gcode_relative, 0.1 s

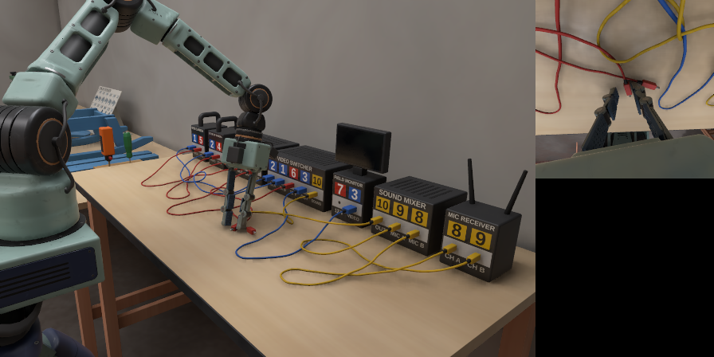R 440 31 25, -29 -10 -95, 33 -95 0, 31. Base. Camera -70 -751 415, 59 75 -30, 79 -61 0

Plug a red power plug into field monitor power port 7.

G91 G1 X0.0 Y0.0 Z0.0 A0.0 B0.0 C0.0 S33.9
